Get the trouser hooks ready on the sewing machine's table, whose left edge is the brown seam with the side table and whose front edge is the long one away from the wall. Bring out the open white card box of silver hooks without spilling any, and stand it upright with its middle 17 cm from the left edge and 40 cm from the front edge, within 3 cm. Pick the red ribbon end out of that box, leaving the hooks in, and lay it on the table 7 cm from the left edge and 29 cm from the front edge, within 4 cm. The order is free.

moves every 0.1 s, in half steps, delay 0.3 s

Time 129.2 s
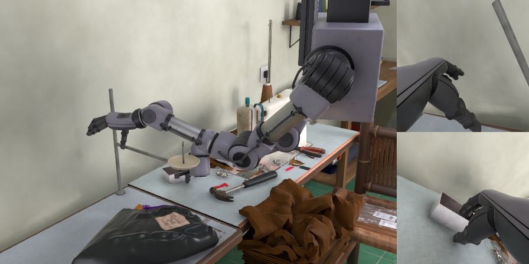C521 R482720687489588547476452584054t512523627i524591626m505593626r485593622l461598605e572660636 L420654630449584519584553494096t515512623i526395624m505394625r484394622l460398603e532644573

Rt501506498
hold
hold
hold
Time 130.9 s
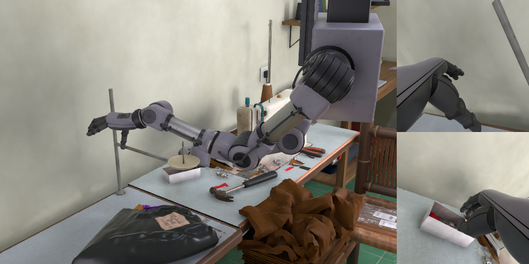C521 R483710687490588547476452584023t519544623i524581626m505583626r486582622l463588609e575661634 L420654630449584519585553494096t515512623i526395624m505394625r484394622l460398603e532644573

Rm500483493r501483494l503484500
Rm500484492r501484493l503484498
Rm500485491r501485492l503484497
Rm500486490r501486491l503485496
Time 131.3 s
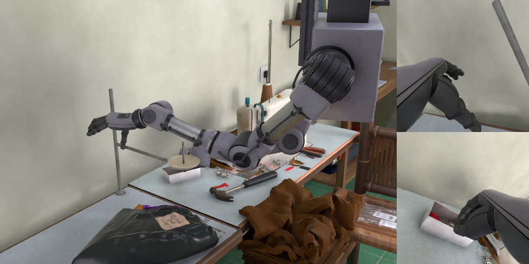C521 R483710686490588547476452584011t520538625i522566625m505562620r488560618l468568611e575661634 L420654630449584519585553494096t515512623i526395624m505394625r484394622l460398603e532644573

Rm500487489r501486490l503485495
Rm500488488r501488489l503486493
Rm500489488r501489488l503486492
Rm500491487r501490487l503487491
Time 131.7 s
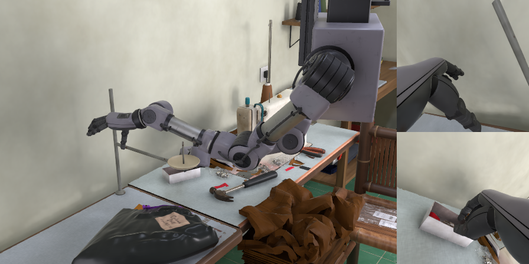C521 R483710686490588547476452584001t520539625i522565625m505543608r489542607l472549607e575661634 L420654630449584519585553494096t515512623i526395624m505394625r484394622l460398603e532644573

R499498510505496502500m500492487r501491487l502488490
R495494523514490504500m500494488r500492487l502492492
R490490533522484506500m500497490r500495488l501495493
R488488536527478508500m500499492r500498491l500497495
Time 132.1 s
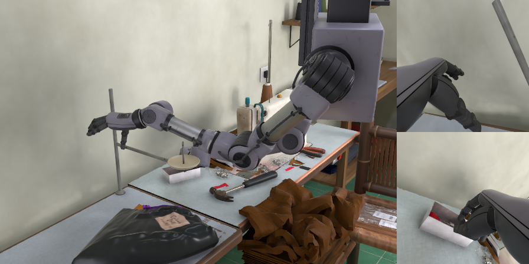C521 R482710687489587548475451584000t520539625i522565625m505531592r490528591l475532596e576661634 L420654630449584519585553494096t515512623i526395624m505394625r484394622l460398603e532644573

R487486534528476510500m500501494r500500493l500498495
R484486529527474508500m500502494r500501494l500499495
R481484519524472507500m500502495r500502495l500499495
R480486513523470508500m500502495r500502495l500499495
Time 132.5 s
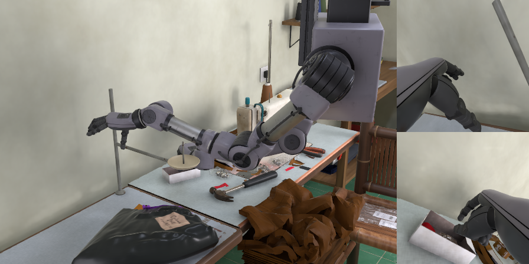C521 R479707695477577560468436570000t520538625i522565625m505528581r490524578l476526588e578663636 L420654630449584519585553494096t515512623i526395624m505394625r484394622l460398603e532644573

R479488507521468509500m500503495r500502495l500499495
R477490504518468508500m500503495r500503495l500500495
R474488498515466506500m500503496r500503496l500500495
R475490496512464505500m500503496r500503496l500500495
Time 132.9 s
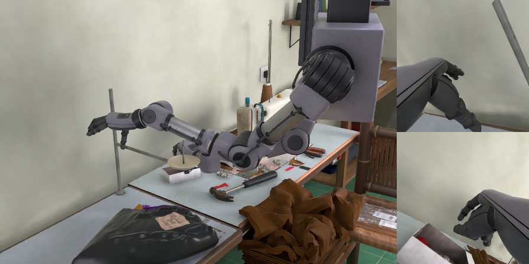C521 R474704698460565565459424550000t520538625i522565625m505531574r490526572l476525581e581664639 L420654630449584519585553494096t515512623i526395624m505394625r484394622l460398603e532644573

R478494498506462503500m500503496r500503496l500500495
R480498502503462501500m500503496r500503496l500501495
R483500507501462497500m500504496r500503496l500501496
R484502509499464494500m500504497r500504496l500501496
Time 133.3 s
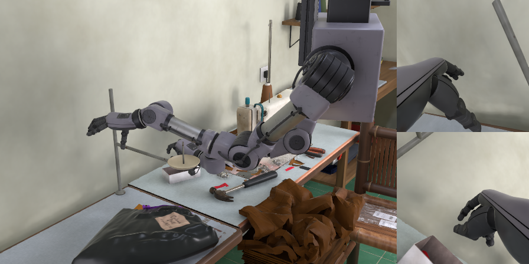C521 R468702697442558557451419532000t520538625i522565625m505535569r490530566l476525574e584664642 L420654630449584519585553494096t515512623i526395624m505394625r484394622l460398603e532644573

R486504508499464489500m500503498r500504497l500501496
R488502507498464488500r500504497l500502496
R490500503500464487500l500502496
R493500499499466485500l500502496
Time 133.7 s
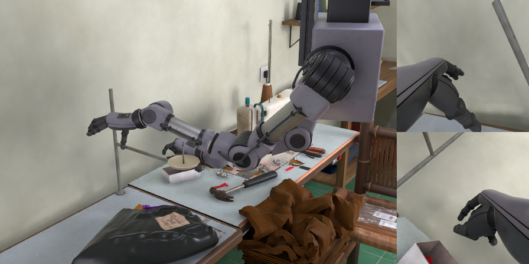C521 R465703698432561540441421518000t520538625i522565625m505540564r489535561l476526569e585664650 L420654630449584519585553494096t515512623i526395624m505394625r484394622l460398603e532644573

R493500495498466483500l500502496
R493500492498466483500l499502496
R497498490498466483500l499502496
R499498489498468480500l499502496
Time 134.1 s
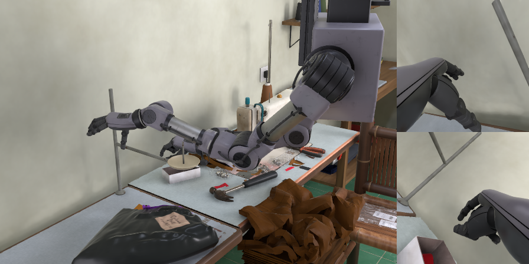C521 R463703697431569522430429502000t520538625i522565625m505540564r489537559l475529564e585663658 L420654630449584519585553494096t515512623i526395624m505394625r484394622l460398603e532644573

R501498490499468478500l499503497
R503498489498468476500l499503497
R510498492500472475500l499503497
R512498493501476472500l499503497
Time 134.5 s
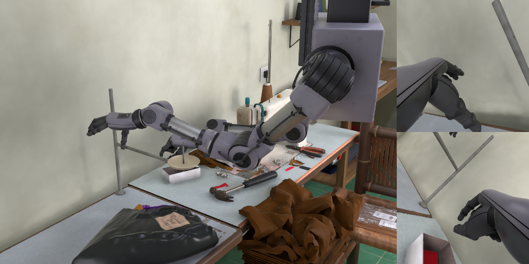C521 R463704694438578506422439485000t520538625i522565625m505540564r489537559l474532559e583661664 L420654630449584519584553494096t515512623i526395624m505394625r484394622l460398603e532644573

R515498499502478470500
R518498504502480467500
R522498511504486466500
R524496514506490465500
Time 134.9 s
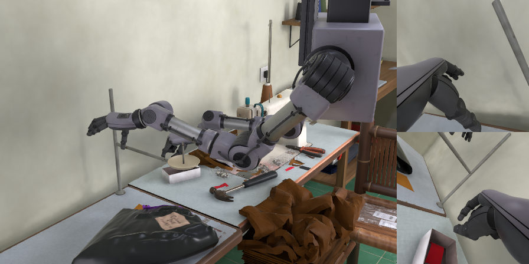C521 R466704692454589497416455470000t520538625i522565625m505540564r489537559l473536555e580659669 L420654630449584519585553494096t515512623i526395624m505394625r484394622l460398603e532644573

R520496516506494469500
R515496515505498477500
R509498509504500486500
hold
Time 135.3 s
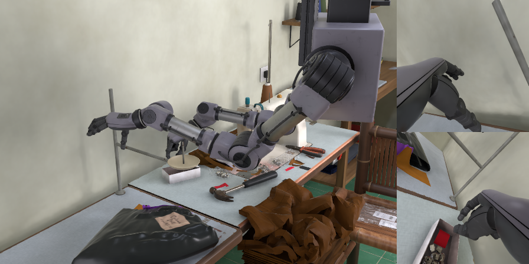C521 R471703695476597498411477461000t520538625i522565625m505540564r489537559l473536555e575656671 L420654630449584519584553494096t515512623i526395624m505394625r484394622l460398603e532644573

hold
hold
hold
hold
hold
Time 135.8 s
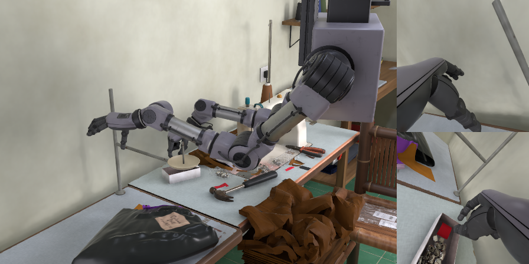C521 R473703696482598500409483461000t520538625i522565625m505540564r489537559l473536555e574656671 L420654630449584519585553494096t515512623i526395624m505394625r484394622l460398603e532644573

R499500498
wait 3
R499518498501492511500
R497538495502486520500
R500550496502486520500
R496548497501490515500
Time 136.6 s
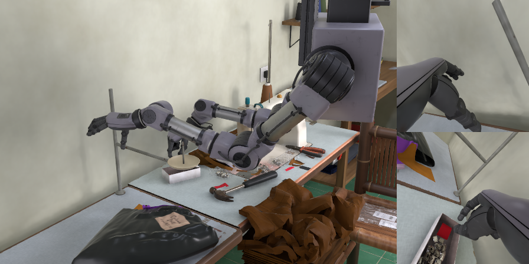C521 R472703696481598500410482461000t520538625i522565625m505540564r489537559l473536555e574656671 L420654630449584519585553494096t515512623i526395624m505394625r484394622l460398603e532644573

R494542497500494509500
R494536497
R496532497
R497526499
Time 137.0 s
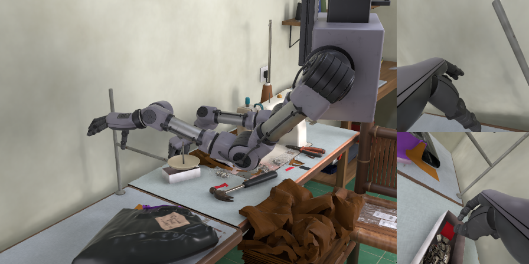C521 R471713695469595498417472452000t520538625i522565625m505540564r489537559l473536555e574655672 L420654630449584519585553494096t515512623i526395624m505394625r484394622l460398603e532644573

R499522498
R499518498
hold
R500504500
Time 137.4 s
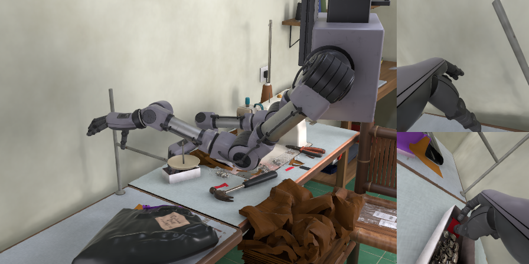C521 R470719695468595498417471452000t520538625i522565625m505540564r489537559l473536555e571654672 L420654630449584519584553494096t515512623i526395624m505394625r484394622l460398603e532644573

R500500500
hold
hold
R500504500
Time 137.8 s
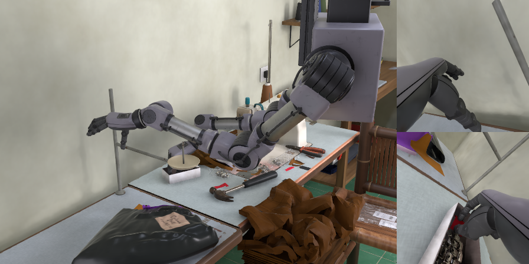C521 R470721694469595498417472452000t520538625i522565625m505540564r489537559l473536555e570654672 L420654630449584519585553494096t515512623i526395624m505394625r484394622l460398603e532644573

R500508500
hold
Rt500499500
Rt500497500
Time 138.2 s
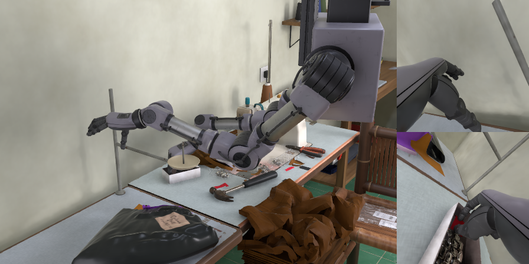C521 R470721694468595498417471452000t520539625i522565625m505540564r489537559l473536555e570654672 L420654630449584519585553494096t515512623i526395624m505394625r484394622l460398603e532644573

Rt500496500
Rt500495500
R502504499t500495500
R505504502t500496501
R509504504501502497500t501499501
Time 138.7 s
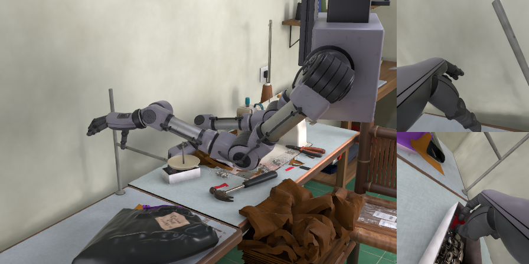C521 R470722695468595498417471452000t520539624i522565625m505540564r489537559l473536555e570654672 L420654630449584519585553494096t515512623i526395624m505394625r484394622l460398603e532644573

R514504504502502495500t501501501
R514504504505502493500
R512502505506500490500
R511502503506500490500
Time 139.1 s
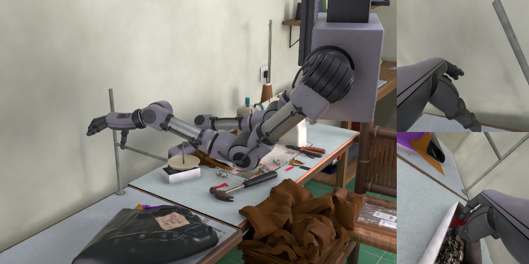C521 R471722695469595499416472453000t520540624i522565625m505540564r489537559l473536555e571654672 L420654630449584519585553494096t515512623i526395624m505394625r484394622l460398603e532644573

R509500504504502491500t499497501
R505498502504502491500
R500492500504502491500t498498501
R497486499504502491500
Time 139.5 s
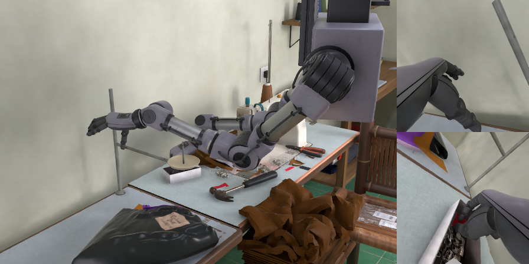C521 R473722696475597502415479452000t521542624i522565625m505540564r489537559l473536555e571655671 L420654630449584519584553494096t515512623i526395624m505394625r484394622l460398603e532644573

R497484499505500493500t500499500
R498490501504500495500
hold
hold
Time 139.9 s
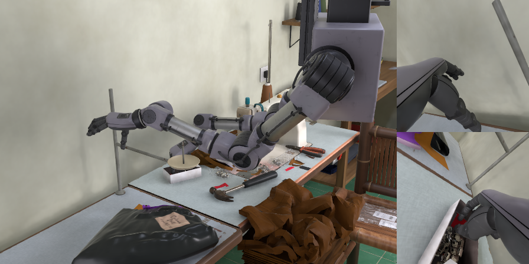C521 R474720696482598505413486453000t519539625i522565625m505540564r489537559l473536555e570655669 L420654630449584519584553494096t515512623i526395624m505394625r484394622l460398603e532644573

hold
Rt500499501i501507500
hold
hold
Rt500501500
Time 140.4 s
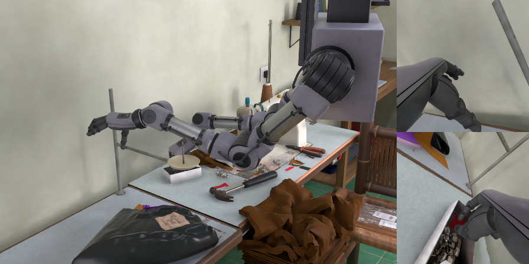C521 R474719696483598507413488453000t520539624i522565625m505540564r489537559l473536555e570655669 L420654630449584519585553494096t515512623i526395624m505394625r484394622l460398603e532644573

Ri500501500
hold
hold
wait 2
R499508498502502492500
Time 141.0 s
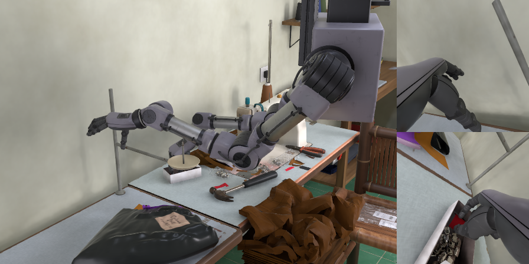C521 R474719696483598507413488453003t520539625i523572625m505540564r489537559l473536555e570655669 L420654630449584519585553494096t515512623i526395624m505394625r484394622l460398603e532644573

R498516496506502485500
R496516497
R498512501503500496500
R501508502
Rt500499500
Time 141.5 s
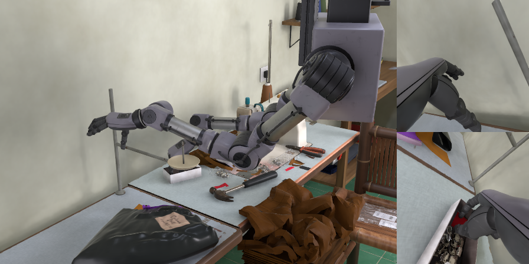C521 R474722696489599509412495453003t520539625i523572625m505540564r489537559l473536555e567654667 L420654630449584519584553494096t515512623i526395624m505394625r484394622l460398603e532644573

Rt499497500
Rt499496499
Rt499501499i499492500
Rt499503499i499492501
Rt501510498i499491501
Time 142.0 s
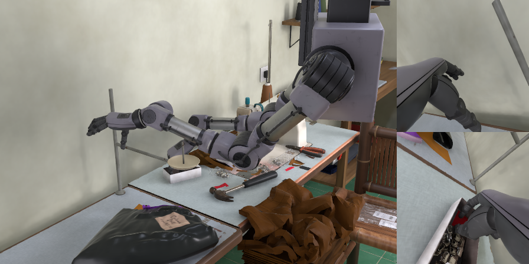C521 R474722696490599510412495453002t520539624i523572625m505540564r489537559l473536555e566654667 L420654630449584519585553494096t515512623i526395624m505394625r484394622l460398603e532644573

Ri499491500
Ri499491500
Ri499491499
Ri499489498
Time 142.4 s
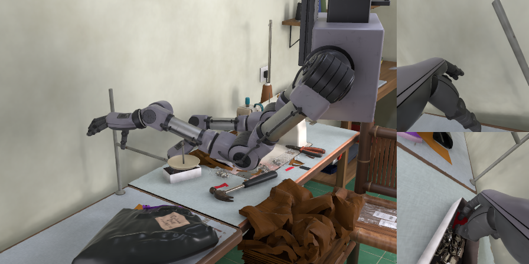C521 R473722696489599510412495453000t520544623i522565626m505540564r489537559l473536555e566654667 L420654630449584519584553494096t515512623i526395624m505394625r484394622l460398603e532644573

Ri499488497
Rt501502499
hold
hold
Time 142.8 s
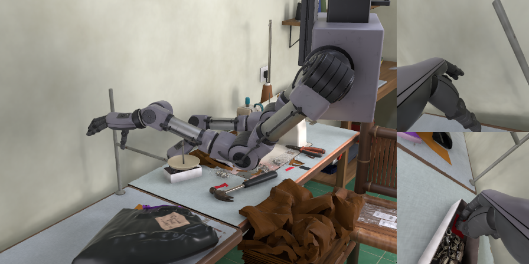C521 R473722696489599510412495453000t521546622i521557627m505540564r489537559l473536555e566654667 L420654630449584519584553494096t515512623i526395624m505394625r484394622l460398603e532644573

R504496500
R505486502
R505482509499500503500
R506486515
